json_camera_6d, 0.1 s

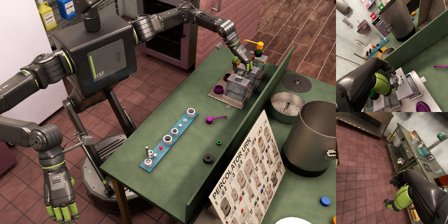R -274 272 848, 1 69 72, 30 69 -66, 50, tips 15 14 124, 21 79 125, 4 80 125, -12 80 122, -27 82 109. L 345 -190 1401, 4 69 72, -84 -38 40, 22, tips 16 -28 124, 24 -65 125, 6 -65 125, -10 -43 56, -21 -41 51. Base. Camera 1066, -1 -69 -73
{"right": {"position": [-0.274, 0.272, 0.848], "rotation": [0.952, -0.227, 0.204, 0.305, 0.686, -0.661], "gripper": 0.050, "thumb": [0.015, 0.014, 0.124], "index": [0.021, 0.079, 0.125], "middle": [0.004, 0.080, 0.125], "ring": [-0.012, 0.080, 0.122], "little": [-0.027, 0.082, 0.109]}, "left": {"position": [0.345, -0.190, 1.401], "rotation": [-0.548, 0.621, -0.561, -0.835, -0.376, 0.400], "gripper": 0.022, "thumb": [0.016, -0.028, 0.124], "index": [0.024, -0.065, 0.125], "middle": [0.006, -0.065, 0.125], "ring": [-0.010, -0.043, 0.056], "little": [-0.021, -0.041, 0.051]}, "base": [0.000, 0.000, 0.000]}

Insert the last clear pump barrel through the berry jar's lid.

{"right": {"position": [-0.274, 0.272, 0.848], "rotation": [0.952, -0.226, 0.204, 0.305, 0.686, -0.661], "gripper": 0.051, "thumb": [0.015, 0.015, 0.124], "index": [0.021, 0.080, 0.125], "middle": [0.004, 0.079, 0.125], "ring": [-0.012, 0.081, 0.122], "little": [-0.027, 0.082, 0.109]}, "left": {"position": [0.345, -0.178, 1.414], "rotation": [-0.548, 0.620, -0.561, -0.836, -0.375, 0.401], "gripper": 0.008, "thumb": [0.017, -0.038, 0.122], "index": [0.023, -0.062, 0.124], "middle": [0.006, -0.059, 0.123], "ring": [-0.010, -0.044, 0.055], "little": [-0.021, -0.041, 0.051]}, "base": [0.000, 0.000, 0.000]}
